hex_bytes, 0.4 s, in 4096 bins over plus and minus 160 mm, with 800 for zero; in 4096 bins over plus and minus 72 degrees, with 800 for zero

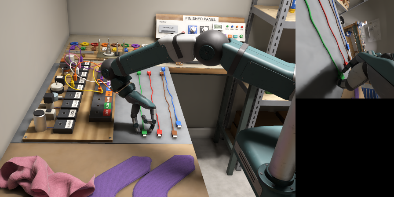R 24 592 826, 5 87 -49, 99 0 10, 14, tips 15 26 125, 15 67 125, 6 44 74. Base. Camera 608, 3 49 87, 100 -6 0

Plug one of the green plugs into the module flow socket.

80F7FE817800800800EF57FA84E8008007B8800800800800800800800
